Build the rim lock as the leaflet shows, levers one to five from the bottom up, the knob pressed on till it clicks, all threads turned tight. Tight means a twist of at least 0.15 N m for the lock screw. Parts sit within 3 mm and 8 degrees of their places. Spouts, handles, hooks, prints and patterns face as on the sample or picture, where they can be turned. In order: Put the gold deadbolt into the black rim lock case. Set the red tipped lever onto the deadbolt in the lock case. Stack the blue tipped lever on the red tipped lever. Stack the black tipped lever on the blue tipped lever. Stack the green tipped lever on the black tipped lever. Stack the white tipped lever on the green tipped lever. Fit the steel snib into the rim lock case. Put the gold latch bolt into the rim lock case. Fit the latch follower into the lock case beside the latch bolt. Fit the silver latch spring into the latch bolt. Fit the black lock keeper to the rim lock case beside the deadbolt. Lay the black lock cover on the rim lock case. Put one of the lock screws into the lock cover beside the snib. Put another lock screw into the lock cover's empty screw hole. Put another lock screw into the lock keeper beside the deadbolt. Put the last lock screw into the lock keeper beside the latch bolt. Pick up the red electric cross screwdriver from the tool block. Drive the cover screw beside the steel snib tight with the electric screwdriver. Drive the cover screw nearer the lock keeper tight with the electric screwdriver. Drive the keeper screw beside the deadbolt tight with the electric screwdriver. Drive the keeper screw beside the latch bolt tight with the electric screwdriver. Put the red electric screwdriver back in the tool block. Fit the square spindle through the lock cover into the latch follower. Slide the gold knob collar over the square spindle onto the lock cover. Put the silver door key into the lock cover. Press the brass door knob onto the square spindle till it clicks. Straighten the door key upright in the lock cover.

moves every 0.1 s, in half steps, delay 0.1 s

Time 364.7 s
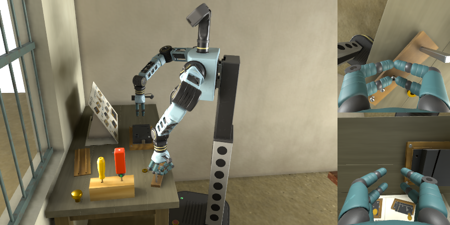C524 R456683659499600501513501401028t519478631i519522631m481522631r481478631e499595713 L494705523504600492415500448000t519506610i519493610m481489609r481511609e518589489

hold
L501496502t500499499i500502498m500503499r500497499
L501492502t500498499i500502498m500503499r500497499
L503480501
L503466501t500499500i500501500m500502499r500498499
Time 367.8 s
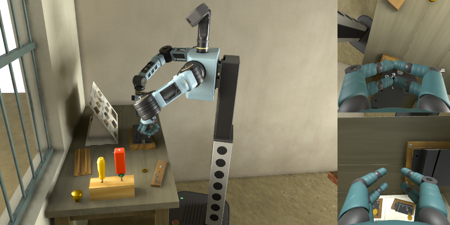C524 R456683659499600501513501401028t519478631i519522631m481522631r481478631e499595713 L475685590504600491412500452000t519507609i519493608m481491608r481509608e476614521

L496498629503504501500
L494496623
L495498613
L497510583501502502500
L499522553
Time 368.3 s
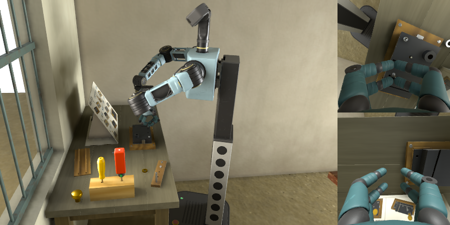C524 R456683660499600501513501401028t519478631i519522631m481522631r481478631e499595713 L474685616504600491411500454000t519507609i519493608m481491608r481509608e468619546

L500526526
L501522509
L502514499
hold
hold
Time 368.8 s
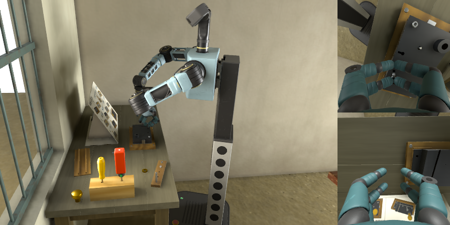C524 R456683660499600501513501401028t519478631i519522631m481522631r481478631e499595713 L473689620504600492411499454000t519507609i519493608m481491608r481509608e468621549

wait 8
L501500497
hold
hold
hold
L502502499502500499500
L502504499505500497500
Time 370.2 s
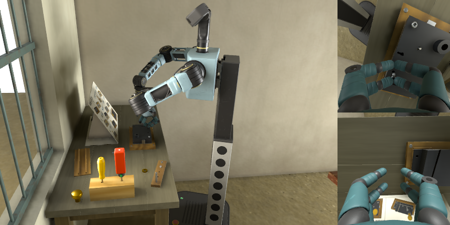C524 R456683660499600501513501401028t519478631i519522631m481522631r481478631e499595713 L473689619504600492411499454000t519507609i519493608m481491608r481509608e468621549

L502508499
L502512499503500498500
L502514499
L503512501
L503508501
